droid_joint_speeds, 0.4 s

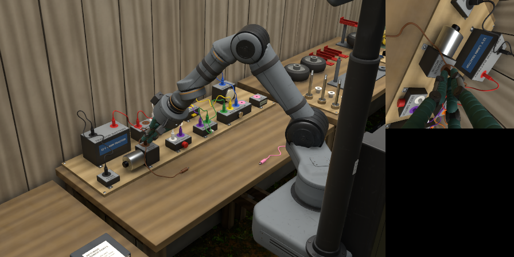R joints 39 -62 32 110 -82 8 113, 684 72 107, 59 12 -80, 17 95 27, 9. Torso joints 722. Base. Camera -398 932 937, 61 -61 -50, -70 -71 1

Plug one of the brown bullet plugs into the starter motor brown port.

[-0.02, 0.03, 0.00, 0.00, 0.01, 0.00, -0.01, 0.83, 0.000, 0.000, 0.000, 0.000]
